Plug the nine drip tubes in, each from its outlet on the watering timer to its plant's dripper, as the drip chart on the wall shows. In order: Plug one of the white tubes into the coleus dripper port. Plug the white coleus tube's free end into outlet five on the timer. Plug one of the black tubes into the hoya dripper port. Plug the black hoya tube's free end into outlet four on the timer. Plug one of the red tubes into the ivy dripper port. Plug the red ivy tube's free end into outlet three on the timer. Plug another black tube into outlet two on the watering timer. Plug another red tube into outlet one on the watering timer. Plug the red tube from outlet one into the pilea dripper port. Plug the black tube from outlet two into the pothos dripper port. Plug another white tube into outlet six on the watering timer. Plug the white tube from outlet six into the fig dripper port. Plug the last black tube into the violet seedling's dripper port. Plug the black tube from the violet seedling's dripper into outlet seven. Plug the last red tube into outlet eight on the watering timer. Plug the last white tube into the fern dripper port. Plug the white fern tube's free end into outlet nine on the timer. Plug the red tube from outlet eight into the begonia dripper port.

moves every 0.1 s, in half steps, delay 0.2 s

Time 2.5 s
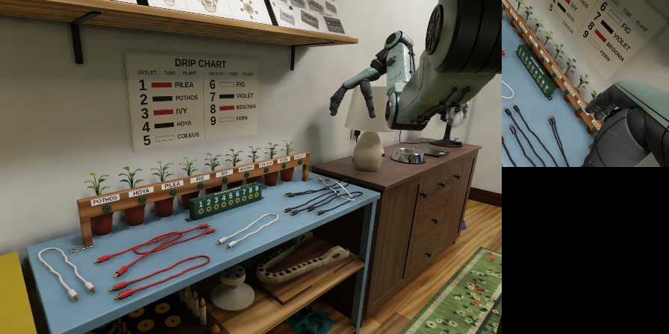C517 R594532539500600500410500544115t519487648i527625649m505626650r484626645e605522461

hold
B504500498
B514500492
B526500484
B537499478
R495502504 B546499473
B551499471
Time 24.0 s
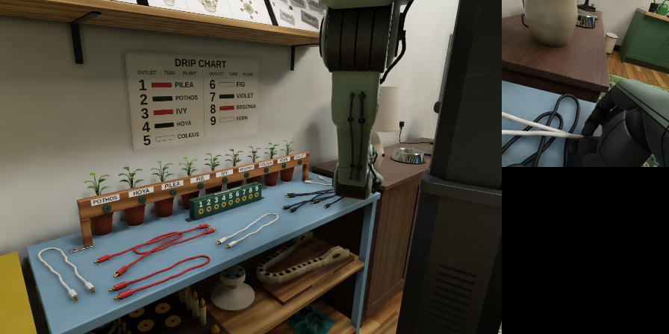C517 R619620564484594531588500547000t523546628i525564630m508554576r486552567e570567449

hold
Rt502518490i503484489r500500501
Rt501510494i501493494m500499504r500499504
Rt500496499i499506499m500498509r500499507
Rt500489501i498513500m500499509r500497511
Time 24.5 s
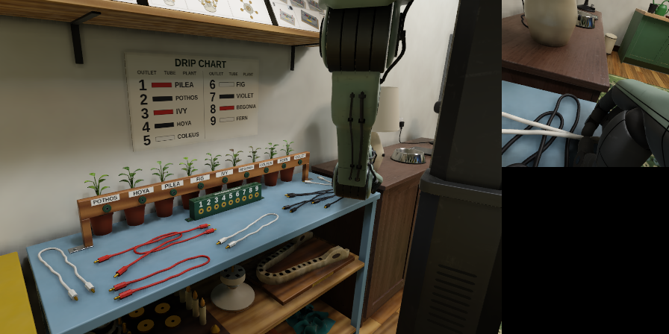C517 R618620564484594531588500547000t523546628i525564630m508554576r486551567e570567449

Rt500487502i498514501
Rt500489502i498511501m500500503
Rt500497501i500504501m500501507r500500502
Ri500499500m500501507
R500494500i500498500m499502507
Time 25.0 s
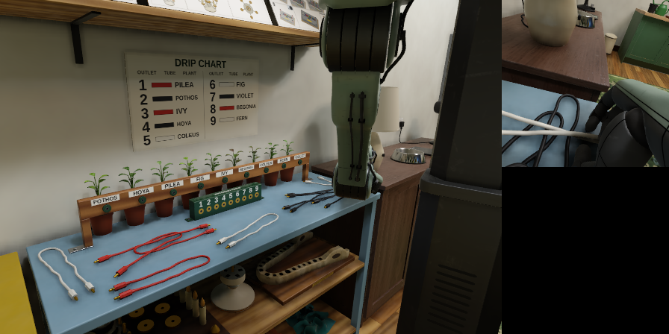C517 R618620564484594531588500547013t522533629i523579630m508552586r486548579e570567449

R497472499m499501505
R489452493498494501500
R467440477499482503500m500500501
R446436463499472504500m500500498
R435436454499466504500
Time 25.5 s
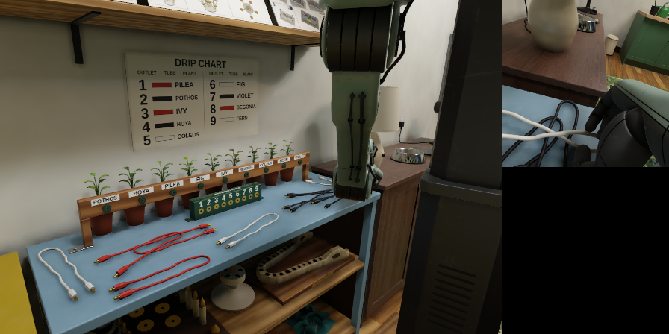C517 R615611562482594529585501552011t522535629i523578631m507553593r486548580e569569447

R432442451499464504500m500500497
R430452451499462504500
R428462452497462505500
R427472450497462505500
R427478450497462505500
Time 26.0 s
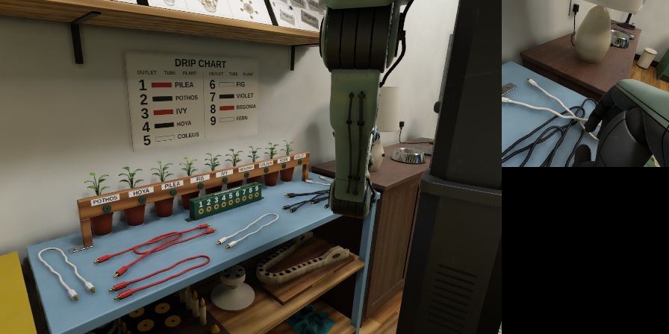C517 R598597549472593522566502575011t522535629i523577630m508553590r486548580e565574438

R427484450497462503500
R425490451497462503500
R425496451496462506500
R425500451496460506500
R425498451497460503500
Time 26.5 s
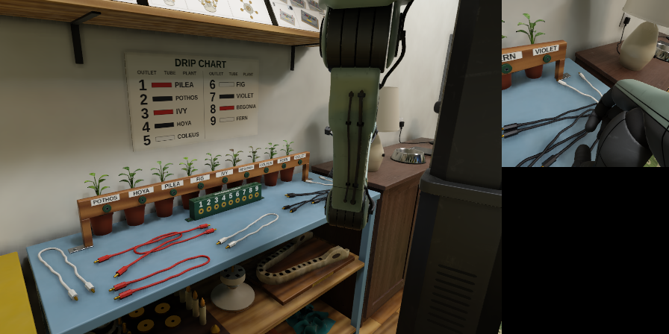C517 R575593534464593507534505594011t522535629i523577630m508553589r486548580e561579429

R425498451497462503500
R425498451495462504500
R425500451495462504500
R425500451497462503500
R425500451497462503500
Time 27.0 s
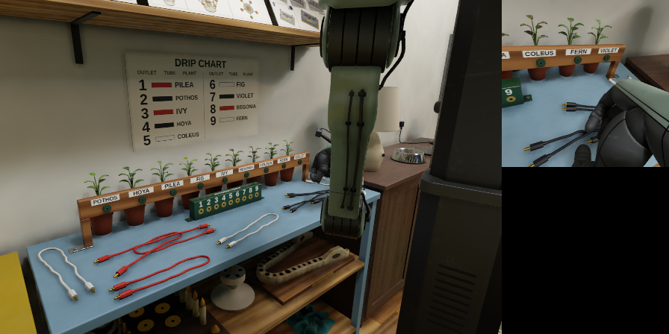C517 R557593521463593493502508600011t522535629i523577630m508553589r486548580e557581424

R423498451496462501500
R423498451496462501500
R423500451494464502500
R423498449494462502500
R423500449496462501500
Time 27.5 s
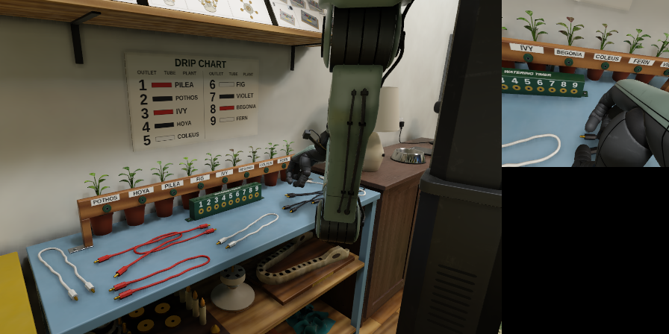C517 R534593505468592476464512593011t522535629i523577630m508553589r486548580e552583420

R423502449496462501500
R423504449496462501500
R421508450496464501500
R421512450496464501500
R421516450496462501500
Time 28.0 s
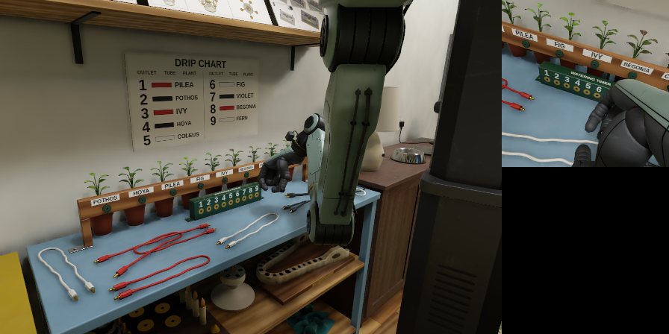C517 R515594492478591465437514576011t522535629i523577630m508553589r486548580e548584418

R423520449496462501500
R423526449496464499500
R423534449497466499500
R432540452498470501500
R455548466499480503500
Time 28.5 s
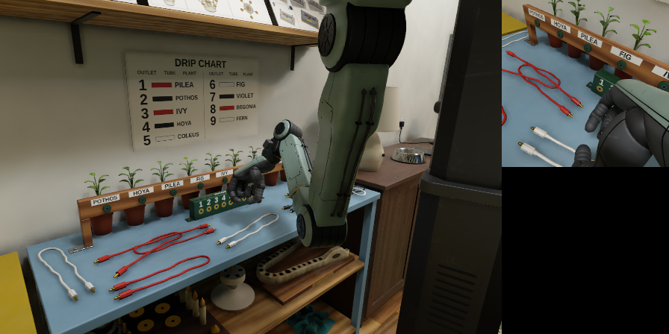C517 R493601476495590457413518547011t522535629i523577630m508553589r486548580e541584415

R479546481
R493526492501498502500
hold
hold
R491512486501490502500t500499499i500501500
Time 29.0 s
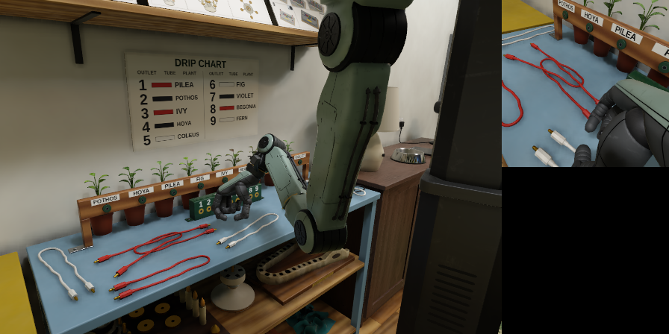C517 R486609471499590456409517538011t522535629i523577630m508553589r486548580e541585412

R483524472501478504500i500502500
R478530463502472506500
R476534459502470506500t500499500
R481536466501478504500
R489536478501486504500
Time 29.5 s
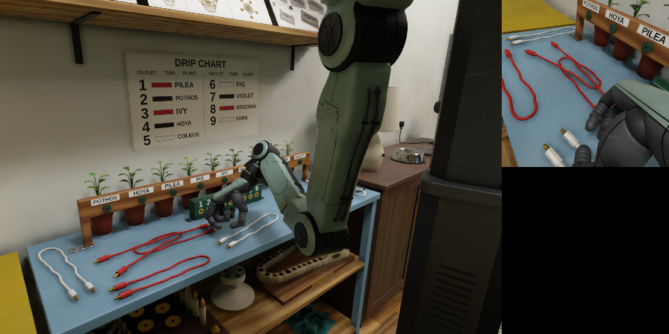C517 R482616463504590457403514519013t522534628i523579631m508553589r486548580e540585409

R494532489
R496526495
R499516498500500500500
Ri499502502
hold
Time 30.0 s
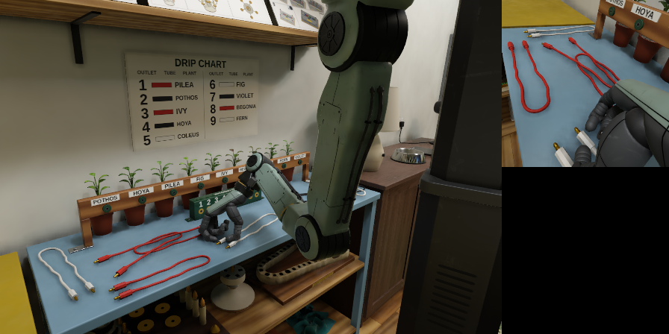C517 R480622460505591458402511513012t522534628i524578628m508553589r486548580e541586407

Ri499503503
Ri498503504
Rt500502500i499501503
Rt500505500i500498502
Ri500497502
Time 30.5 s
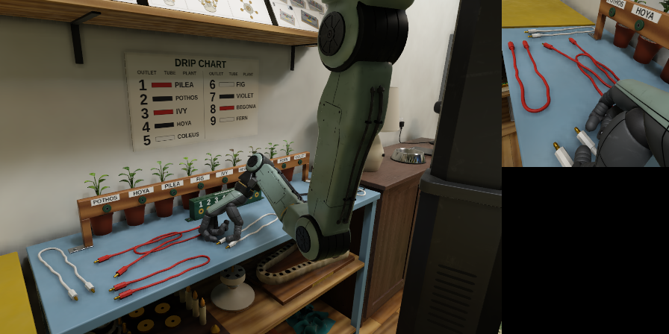C517 R480622460505591459401511513012t522534628i524578629m508553589r486548580e541586407

hold
R503510497t500502500i500497502
hold
Rt500499500i499502502
Rt501502498i500498500m500500499r500500499
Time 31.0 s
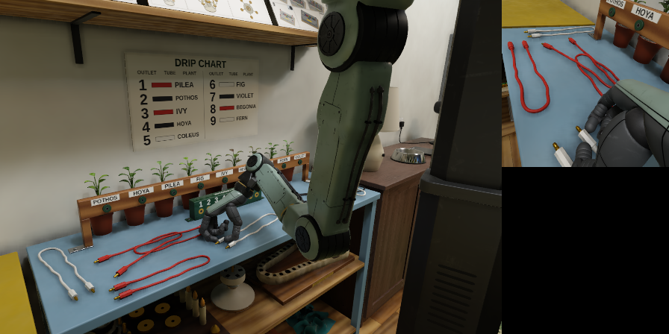C517 R480622460505591459401511513006t522539629i524574629m508553589r486548580e541586407

Rt501509495i501492497m500500496r500500497
Rt502517492i503485494r500500496
Ri502486494m500500496
Rt502513495i502486494m501500496r500500497
Rt502513495r500500497
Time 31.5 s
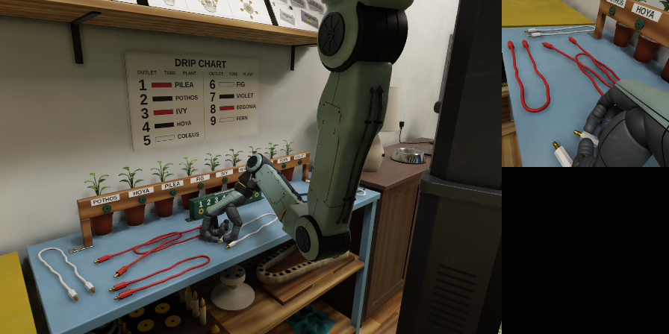C517 R480623460505591459401511513000t522543626i526570628m508553585r486549576e541586407

Ri502486494m500500496r500500497
Rt503514494i503485493m500500496r500501497
Rr500501497
Rt502515493i502485492m500500497r500501497
Rm500501497r500501497
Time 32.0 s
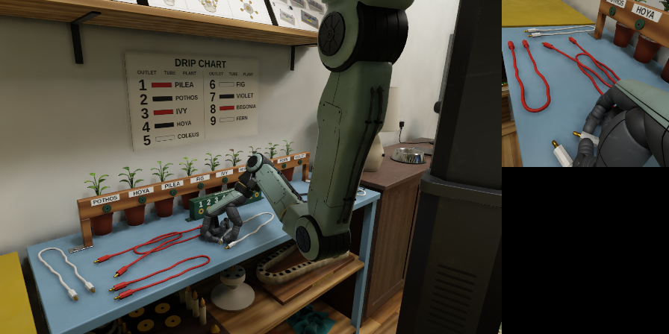C517 R480623460505591459402511513000t523543627i532569629m508553579r486549572e541586407

Rt503517492i493487493r500501497
hold
R501500502
R501486502i495485492m500500499r500501499
R499470503500506500500t504517491
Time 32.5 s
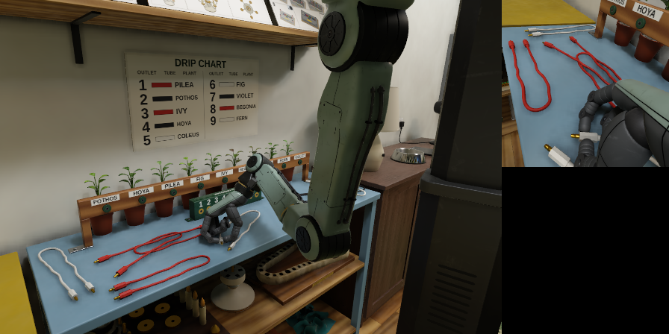C517 R480622460506591459402512513000t521544628i532569630m508554576r486551568e541586407

R501456504500516500500t504514492i496487493
R504452505501524502500t504510495i498490495m500501499r500501499
R504456507501532502500t504512494i501488494
R504462507500536500500t504514493i503486492
R504464505500534500500t504516492i503484491m500500501r500500501
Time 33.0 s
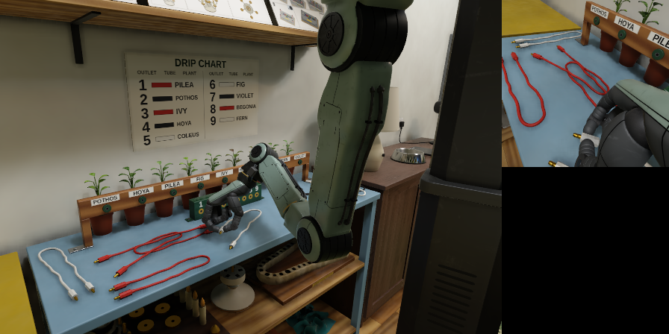C517 R481612461497591459405511531000t521544628i524569630m508555575r486552567e542586404

R504464505501534502500t504518490i503483489
R504464507501536502500
R502464508501536502500
R503466510503534501500i504483490
R506466513502534499500
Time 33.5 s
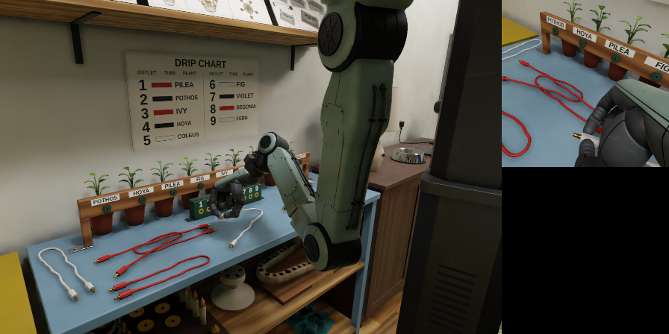C517 R481602463484591462419510558000t520544628i524569630m508555576r486552567e544586399

R509466516500536500500
R509468520502534499500
R510468526502534499500
R512468532503536501500
R517470539503536501500
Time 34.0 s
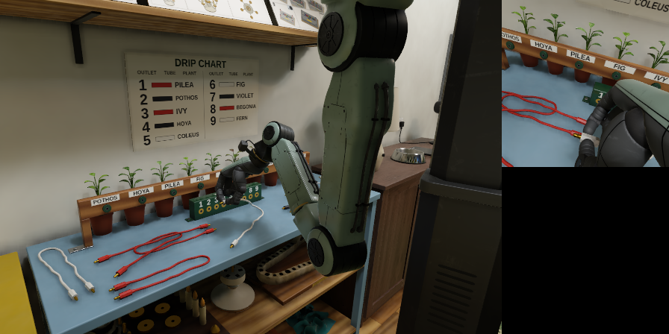C517 R483592469471592472446509584000t520544628i524569630m508555576r486552567e546587395

R519472546502534499500
R523474558501534497500
R526474569504536499500
R531476578504536499500t504517491
R535478583504536499500
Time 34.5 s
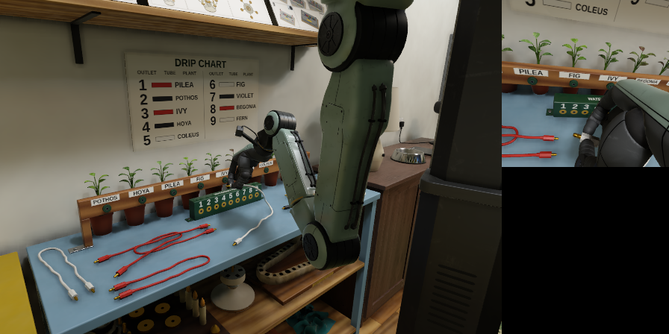C517 R488585482464592483474507596000t520544628i524569630m508555576r486552567e544586400

R536480585501536497500t503516492i503484491
R536484585501536497500t503517491i504483490
R537490583503536497500
R540496578503534497500
R543500574503536497500i504483489
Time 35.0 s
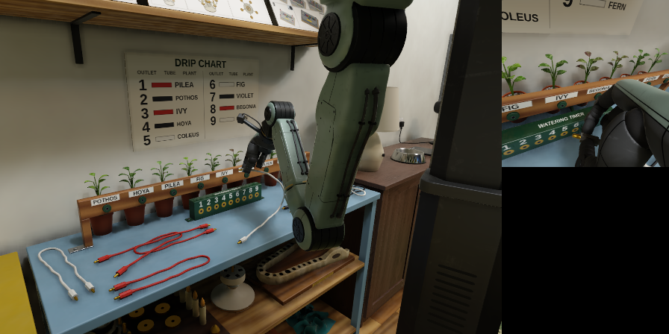C517 R498579508462592499512506599000t519544628i524569630m508555576r486552567e539584416

R546506571503536497500
R547512567503536497500
R548518564503536497500
R551524561503536497500
R553526559503536497500
